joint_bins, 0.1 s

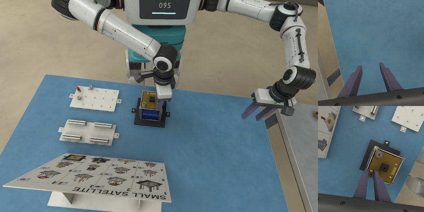R joints 116 13 -118 89 -63 72 153, 470 -45 993, 0 0 -100, -100 -3 0, 16. L joints 103 45 -107 70 101 -87 11, 559 350 989, 0 0 -100, -20 -98 0, 52. Torso joints 388. Base. Camera 834 -138 1603, -50 13 -86, 12 99 8

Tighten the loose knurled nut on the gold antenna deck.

124 130 133 128 123 132 90 63 128 128 128 128 128 128 128 103 128 128 128 128
